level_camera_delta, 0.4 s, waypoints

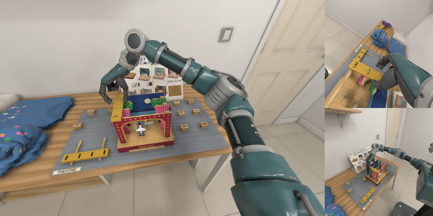R -181 274 382, -1 99 -10, -99 -2 -15, 42, tips 15 18 124, 24 75 126, 6 75 125, -10 41 65, -22 39 58. Base. Head -17 40. Camera 500, 0 64 77, 100 0 0

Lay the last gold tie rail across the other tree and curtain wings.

R460490490503523498504t500497500i500503500m500503500r500500500l500500500 B500499500 E500500
